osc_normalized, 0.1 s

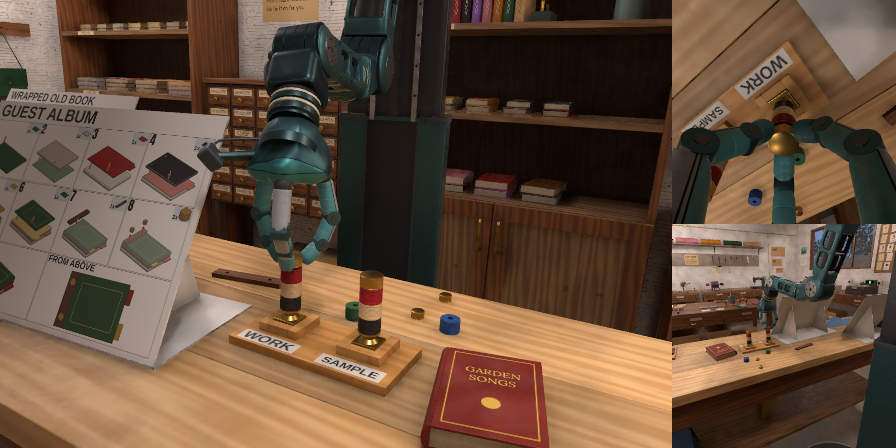R 526 -11 109, -1 -1 -100, -99 -13 1, 20, tips 0 -18 152, 15 9 152, -17 10 152. Base. Camera 1108 205 320, -93 -26 -27, -27 96 3

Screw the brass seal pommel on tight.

[0.000, 0.000, 0.000, 0.001, 0.000, 0.041, 0.90, 0.000, -0.022, 0.007, 0.025, 0.013, 0.010, -0.029, 0.016, 0.010, 0.000, 0.000, 0.000]
